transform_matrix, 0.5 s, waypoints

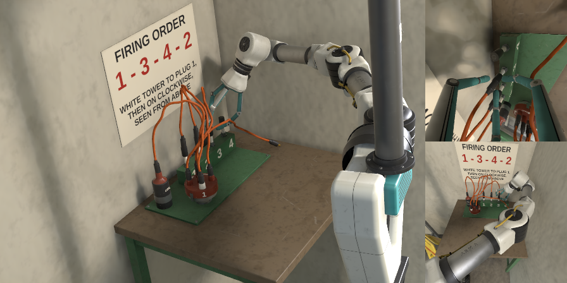R 691 -601 141, 47 28 -84, -76 61 -23, 34, tips 0 -24 200, 19 11 199, -21 12 199. Base. Camera -255 1058 1125, 44 -76 -48, -89 -43 -13
matrix: -0.445 -0.761 0.472 0.691 -0.744 0.608 0.277 -0.601 -0.498 -0.228 -0.837 0.141; gripper: 0.034; thumb: 0.000 -0.024 0.200; index: 0.019 0.011 0.199; middle: -0.021 0.012 0.199
base: 0.000 0.000 0.000

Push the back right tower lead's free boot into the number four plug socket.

matrix: -0.446 -0.761 0.472 0.676 -0.744 0.608 0.277 -0.602 -0.498 -0.228 -0.837 0.157; index: 0.021 0.011 0.199
